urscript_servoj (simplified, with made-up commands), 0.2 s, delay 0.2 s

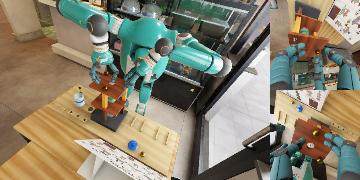R joints 114 57 -82 94 111 -83 134, 487 -105 369, 2 13 -99, 29 -95 -11, 50, tips 0 -34 145, 12 34 146, -12 33 146. L joints 94 54 -59 110 -86 68 82, 460 -7 365, 17 -51 -84, 98 11 13, 53, tips 0 35 145, 12 -35 147, -12 -35 147. Torso joints 468. Base. Camera 923 95 751, -74 -9 -67, -25 96 15
right: servoj([1.9827, 1.0035, -1.4375, 1.6480, 1.9446, -1.4464, 2.3312])
right: rq_move(153)
right: set_thumb([0.000, -0.034, 0.145])
right: set_index([0.012, 0.034, 0.146])
right: set_middle([-0.012, 0.033, 0.146])
left: servoj([1.6347, 0.9399, -1.0256, 1.9180, -1.5019, 1.1872, 1.4283])
left: rq_move(148)
left: set_thumb([0.000, 0.035, 0.145])
left: set_index([0.012, -0.035, 0.147])
left: set_middle([-0.012, -0.035, 0.147])
set_torso([0.468])
set_base([0.000, 0.000, 0.0000])

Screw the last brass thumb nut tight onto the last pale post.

right: servoj([1.8991, 1.1432, -1.3386, 1.8017, 1.9629, -1.3270, 2.1085])
left: servoj([1.5845, 0.9510, -1.0704, 1.7371, -1.4806, 1.2693, 0.9541])
left: rq_move(147)
left: set_middle([-0.012, -0.034, 0.146])
